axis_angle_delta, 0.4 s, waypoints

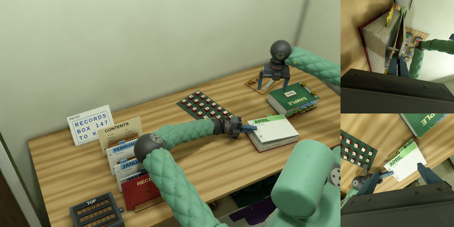R 550 -571 258, 0 0 -100, -75 -66 0, 102. L 530 -458 72, -69 -72 -10, -4 -10 99, 5. Base. Camera -101 680 1388, 52 -49 -70, -68 -73 -1

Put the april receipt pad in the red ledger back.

right position: 0.0 0.0 0.0
left position: 0.0 0.0 -1.0; rotation: -0.81 0.59 0.01 2.0; gripper: 1.5
base: 0.0 0.0 0.0
